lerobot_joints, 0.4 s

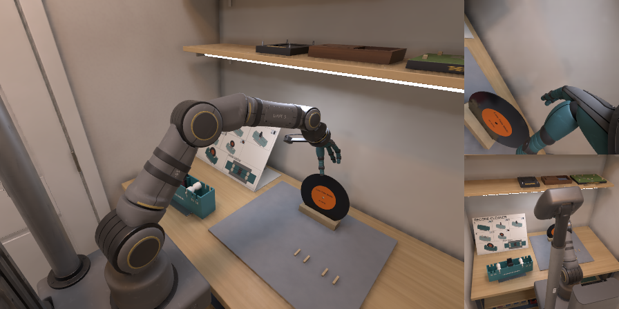R joints -5 35 -20 71 2 33 -17, 650 -114 224, 4 -34 -94, 100 3 3, 81, tips 12 -10 103, 20 89 104, 5 88 105. Torso joints 573. Base. Camera -15 -379 627, 59 64 -49, 74 -68 0
{"j1.pos": -4.9, "j2.pos": 35.3, "j3.pos": -19.7, "j4.pos": 71.3, "j5.pos": 2.5, "j6.pos": 33.2, "j7.pos": -17.0, "grip.pos": 100, "thumb_x.pos": 12.4, "thumb_y.pos": -9.9, "thumb_z.pos": 103.4, "index_x.pos": 19.8, "index_y.pos": 89.4, "index_z.pos": 104.2, "middle_x.pos": 5.1, "middle_y.pos": 87.7, "middle_z.pos": 104.9, "t1.pos": 572.9, "forward.pos": 0.0, "left.pos": 0.0, "turn_left.pos": 0.0}

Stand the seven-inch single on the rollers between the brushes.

{"j1.pos": -5.0, "j2.pos": 35.7, "j3.pos": -19.6, "j4.pos": 74.1, "j5.pos": 2.5, "j6.pos": 30.0, "j7.pos": -16.8, "grip.pos": 80, "thumb_x.pos": 12.4, "thumb_y.pos": 5.0, "thumb_z.pos": 104.3, "index_x.pos": 19.8, "index_y.pos": 78.3, "index_z.pos": 105.2, "middle_x.pos": 5.2, "middle_y.pos": 77.9, "middle_z.pos": 105.2, "t1.pos": 572.9, "forward.pos": 0.0, "left.pos": 0.0, "turn_left.pos": 0.0}
